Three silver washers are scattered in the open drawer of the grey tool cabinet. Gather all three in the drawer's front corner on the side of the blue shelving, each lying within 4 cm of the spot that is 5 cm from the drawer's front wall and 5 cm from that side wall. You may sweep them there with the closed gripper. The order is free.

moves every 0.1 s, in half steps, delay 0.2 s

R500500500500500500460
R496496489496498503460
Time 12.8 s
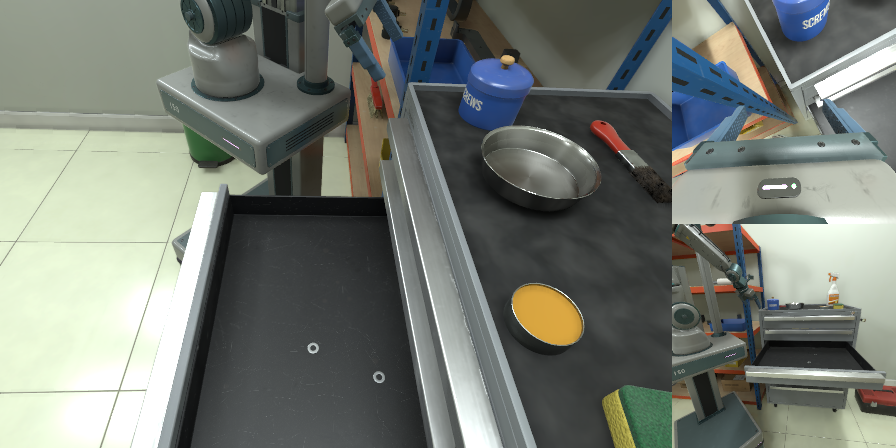C548 R529573416564577492469517407110e437479468

R492490471493496505460
R488486452489492508460
R483486431486488511460
R480494410484486514469
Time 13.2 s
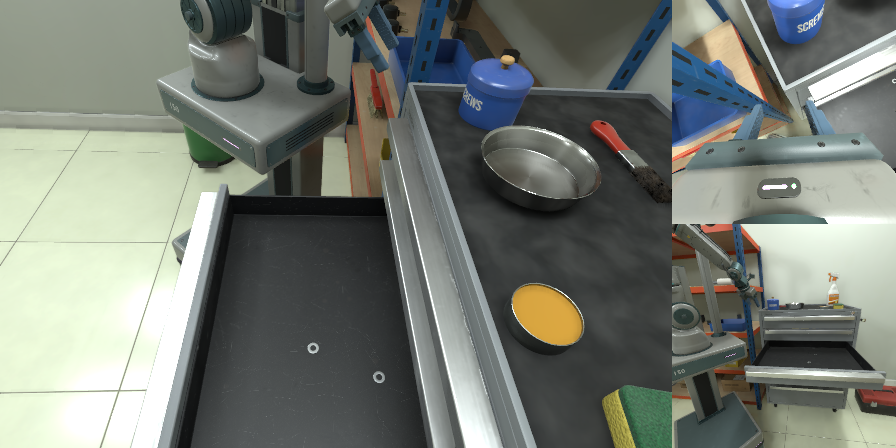C548 R528572412562578491470513405046e438479468

R476506392484488514500
R473520384484488514500
R470532385484486514500
R473544388484486514500
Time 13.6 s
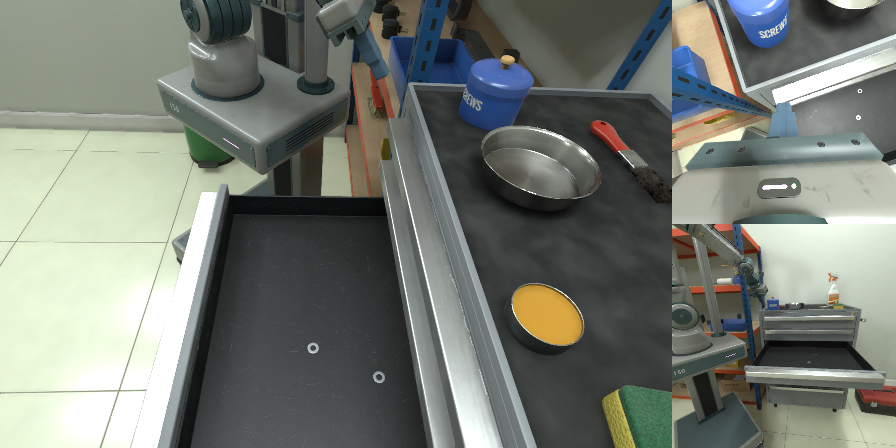C548 R523572391555583488479499402000e445478461

R476556392486486515500
R476564396486486515500
R476570401486486515500
R476574408486486515500
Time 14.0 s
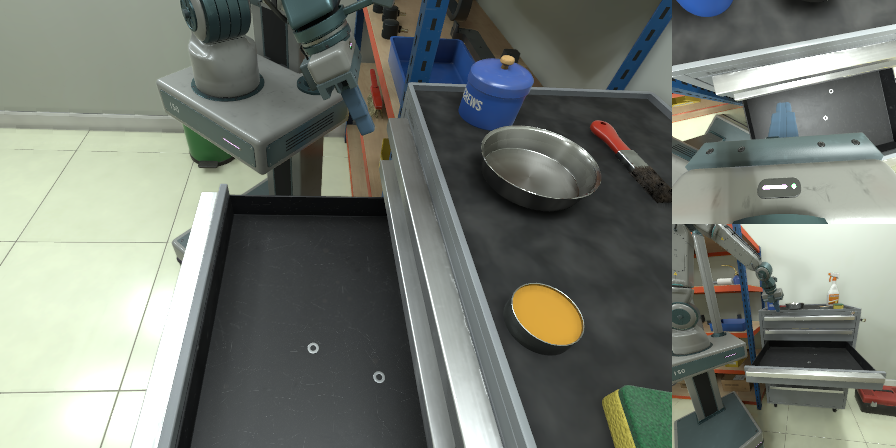C548 R517582368547587485491487401000e457480445

R477580411486486515500e548540417
R480586414486486515500e544546417
R480590419487486518500
R480592423488486516500
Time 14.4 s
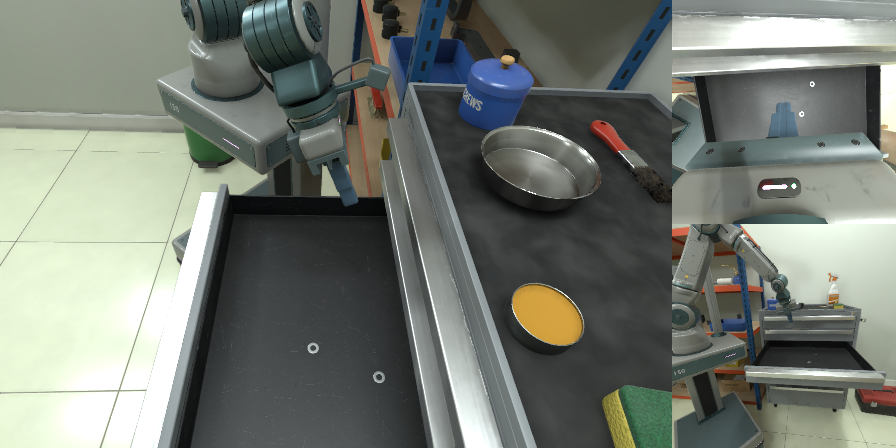C548 R512599348539590481504477403000e467488425

R482594429488484516500
R484600434488484516500
R485602437489484517500
R484602443489486517500
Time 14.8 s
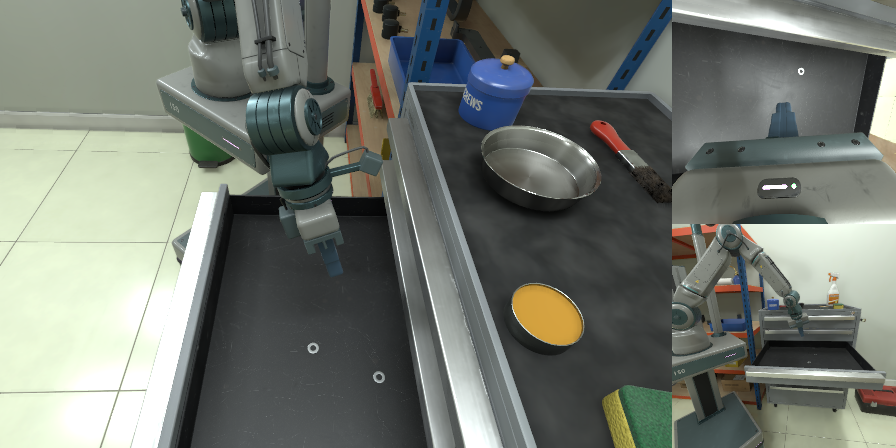C548 R508619331530593477519471406000e474500407

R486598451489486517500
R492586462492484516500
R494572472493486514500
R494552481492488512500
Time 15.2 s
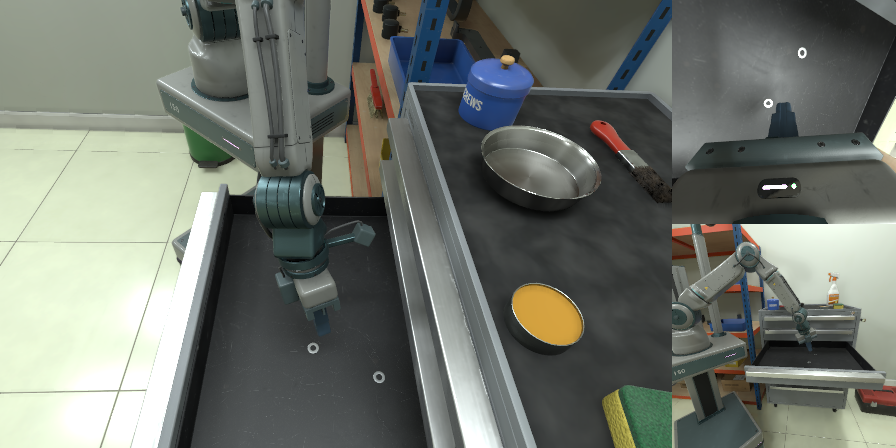C548 R504641320521594474533468411000e479517392

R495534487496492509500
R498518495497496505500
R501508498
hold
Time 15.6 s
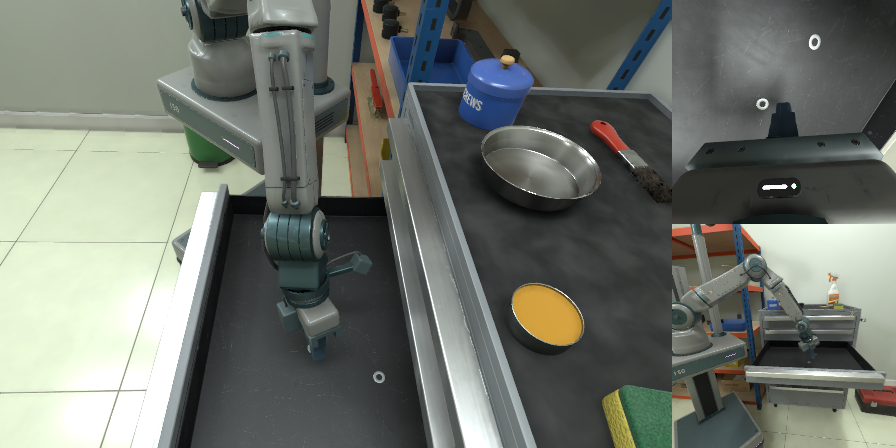C548 R503651316515595472543468415000e483527387

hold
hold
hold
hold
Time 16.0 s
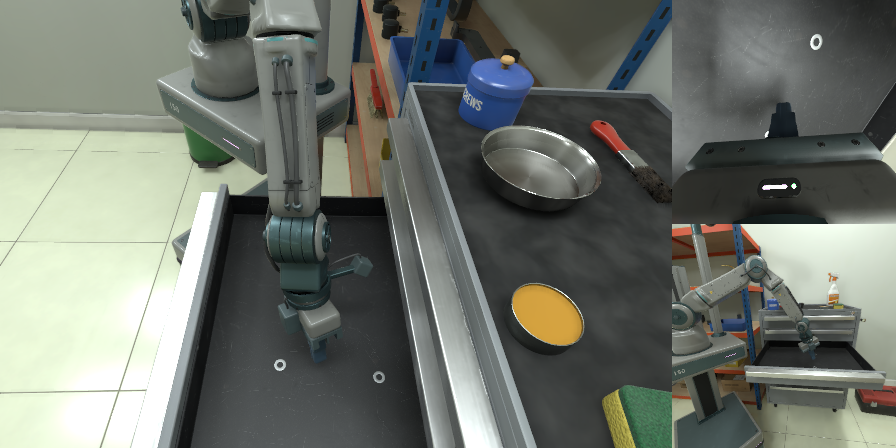C548 R504652316515595471543467416000e484528387

hold
R485496495495506497500
R471492486487512494500
R452490476483518494500
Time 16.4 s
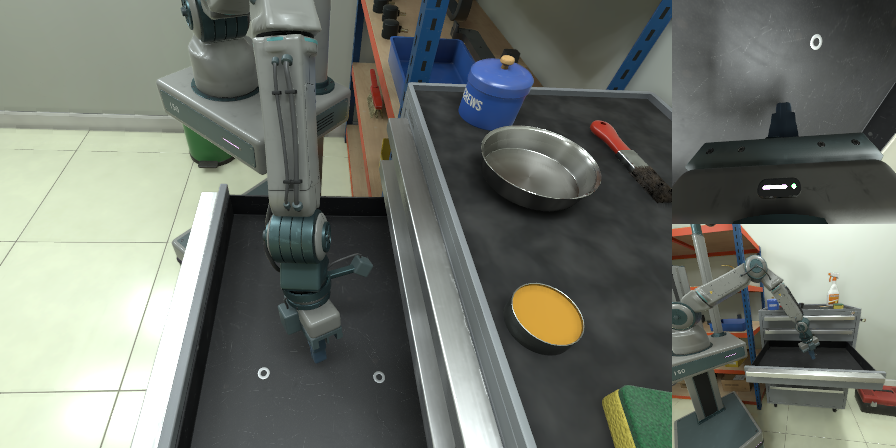C548 R503652316515594471542467416000e484528387

R437494469481522493500
R432500466479522492500
R434504467479522492500
R450508475480520495500
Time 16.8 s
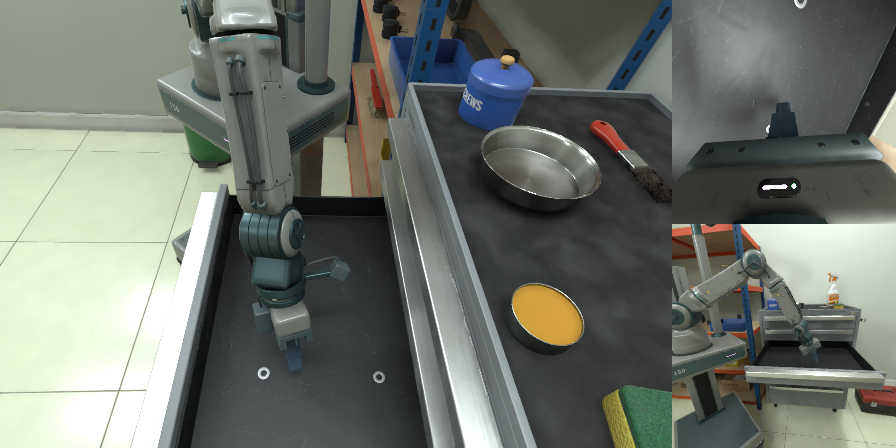C548 R492650310514589457529454416000e473525384

R470508485484516496500
R486510493
R494512499496502498500
hold
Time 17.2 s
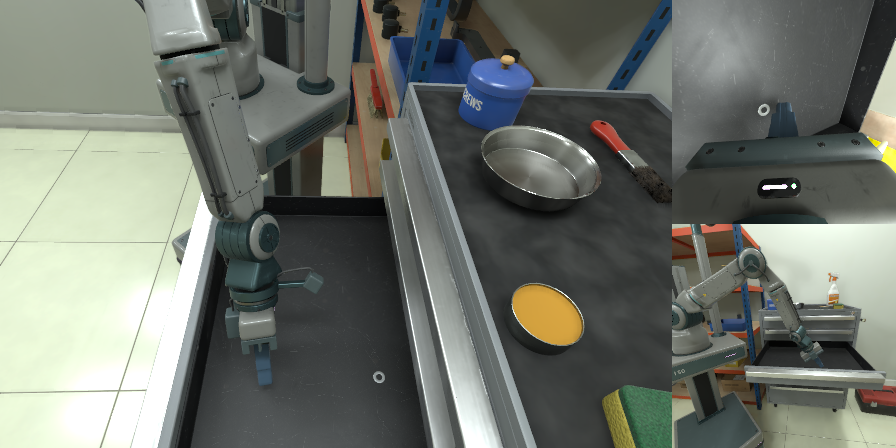C548 R483652306511582444516443419000e456528378

R500504500
hold
hold
R499500502
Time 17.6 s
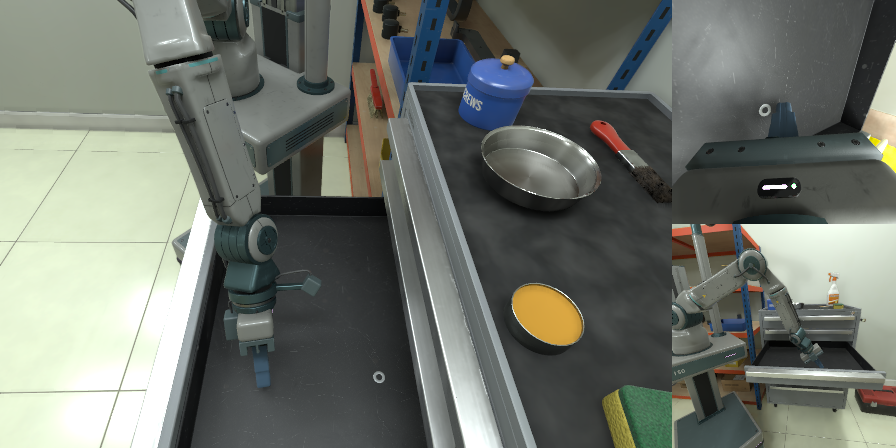C548 R483653305511582443515442420000e454530377

R501502503
R504504504
R504506504
R501508503
R498512499
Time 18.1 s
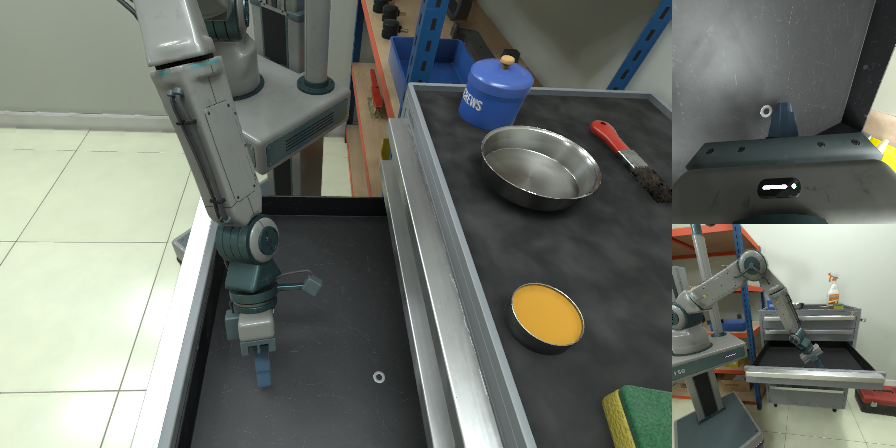C548 R483654306511582443516442420000e454530377

R498512499
R500512500
R500512500
R500500500
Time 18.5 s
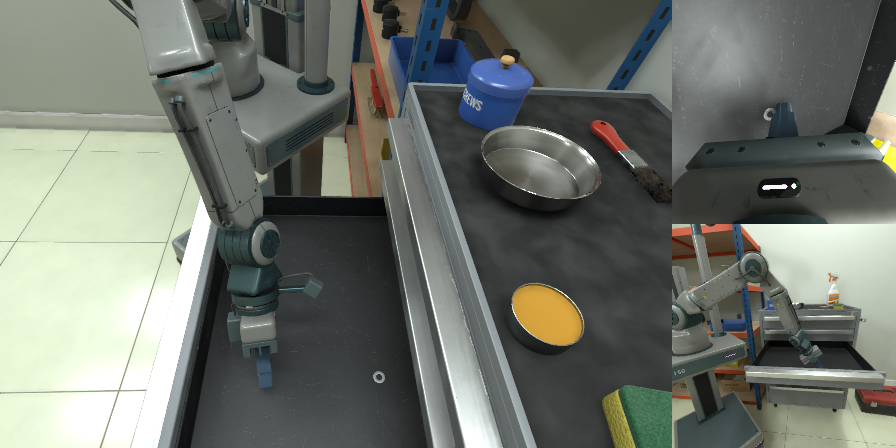C548 R483656306511582443516442420000e453532376

hold
hold
hold
hold
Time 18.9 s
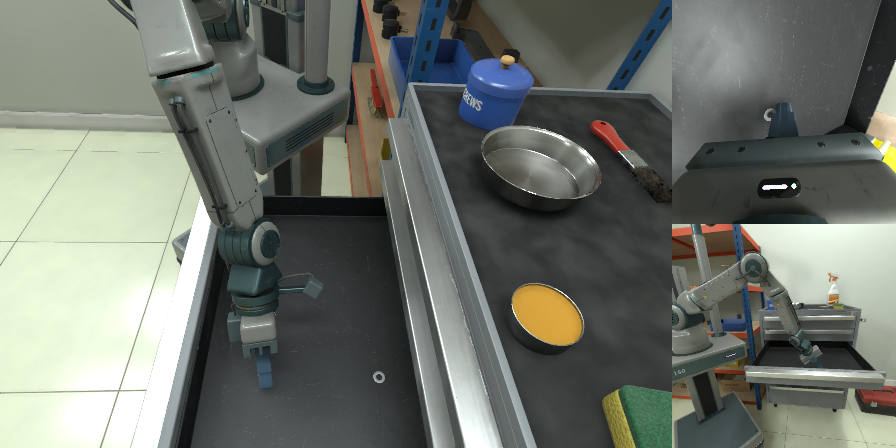C548 R483656306511582443516442420000e453532376

hold
R500500500502500501500
R498502499512500504500
R496504498520500505500
R496504500521500504500
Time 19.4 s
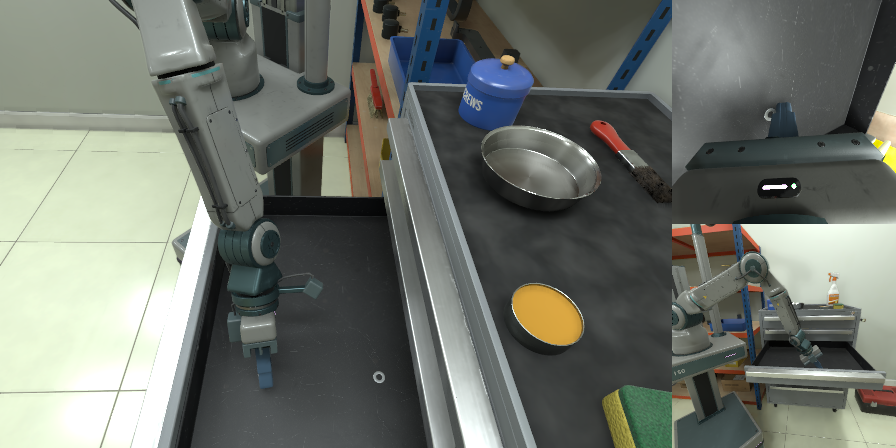C548 R483656306511582444516443419000e454532376

R495504502521500504500
R496504504521500504500
R496504512520500505500
R495504524516500504500
